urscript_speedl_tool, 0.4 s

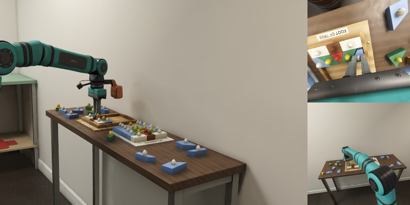R -271 389 1724, 0 100 0, -55 0 83, 14. Camera 437, 0 19 98, 100 -3 0

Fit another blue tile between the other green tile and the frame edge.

speedl(in_tool([0.008, 0.005, 0.002, 0.00, 0.00, 0.00]), a=5)
rq_move(239)
